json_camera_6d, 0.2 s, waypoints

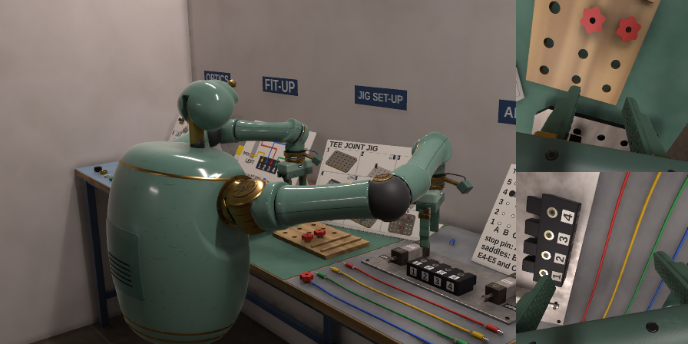R 419 152 1508, 4 97 24, -44 23 -87, 110. L 120 81 1970, 4 97 25, -77 19 -61, 48. Base. Camera 707, -4 -97 -25
{"right": {"position": [0.419, 0.152, 1.508], "rotation": [0.897, 0.069, -0.437, -0.441, 0.232, -0.867], "gripper": 0.110}, "left": {"position": [0.120, 0.081, 1.970], "rotation": [0.638, 0.170, -0.751, -0.769, 0.186, -0.611], "gripper": 0.048}, "base": [0.000, 0.000, 0.000]}

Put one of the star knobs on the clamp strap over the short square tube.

{"right": {"position": [0.419, 0.152, 1.508], "rotation": [0.897, 0.070, -0.437, -0.441, 0.233, -0.867], "gripper": 0.110}, "left": {"position": [0.136, 0.100, 1.935], "rotation": [0.884, 0.083, -0.461, -0.467, 0.242, -0.851], "gripper": 0.048}, "base": [0.000, 0.000, 0.000]}
